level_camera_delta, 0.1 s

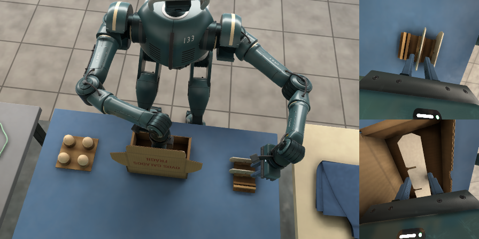R -29 1131 462, 0 100 -3, 11 3 99, 44. L 308 1125 398, -31 95 4, 11 0 99, 26. Base. Camera 1189, 3 88 47, 100 -4 0

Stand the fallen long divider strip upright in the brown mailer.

R500464508495494498498 L495462504502496502500 B500500500
